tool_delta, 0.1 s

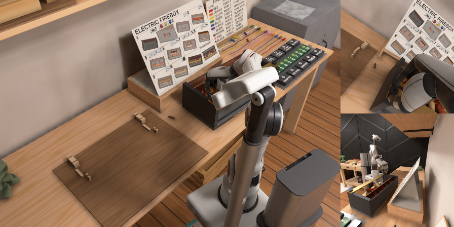R 205 1001 1191, -5 100 -1, -66 -2 75, 15, tips 21 41 177, 22 92 178, 9 64 99, -14 58 89, -31 57 80. Base. Camera 1199, 0 68 73, 100 0 0

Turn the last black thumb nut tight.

R500500500500500500501t488501500i511499500m500500500l500500500 B500500500
